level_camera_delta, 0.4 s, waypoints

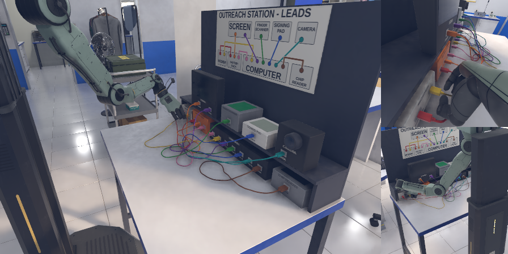R -55 529 1299, 38 88 29, 44 10 -89, 6, tips 22 39 129, 24 74 131, 8 53 86, -14 50 77. Camera 566, -1 42 91, 100 1 0

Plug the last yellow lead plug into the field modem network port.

R465461485496491499502t500499500i499501500m500499503r500498502
